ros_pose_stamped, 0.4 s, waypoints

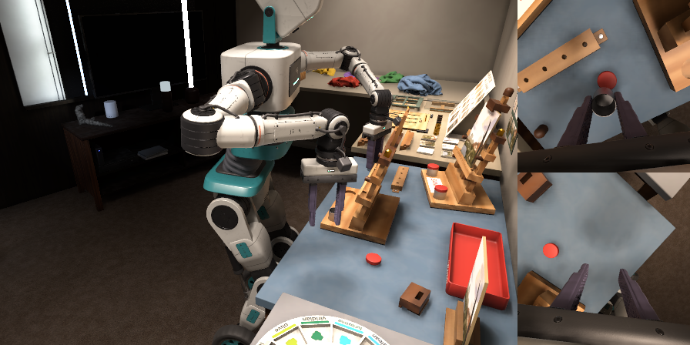R 299 -379 138, 0 0 -100, -95 -31 0, 54. L 432 190 63, 1 1 -100, -54 -84 -1, 39. Base. Camera 353 -1219 669, -24 87 -43, 97 26 -1
right_pose: {position: {x: 0.2994, y: -0.3786, z: 0.1379}, orientation: {x: 0.810, y: -0.587, z: 0.000, w: 0.000}}
right_gripper: {position: 0.0540}
left_pose: {position: {x: 0.4316, y: 0.1904, z: 0.0629}, orientation: {x: -0.960, y: 0.281, z: -0.003, w: 0.004}}
left_gripper: {position: 0.0388}
base: {forward: 0.0000, left: 0.0000, turn_left: 0.000}

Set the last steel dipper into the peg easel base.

right_pose: {position: {x: 0.2994, y: -0.3787, z: 0.1381}, orientation: {x: 0.809, y: -0.587, z: 0.000, w: 0.000}}
left_pose: {position: {x: 0.3734, y: 0.0625, z: 0.0674}, orientation: {x: -0.989, y: 0.146, z: -0.002, w: -0.001}}
left_gripper: {position: 0.0001}
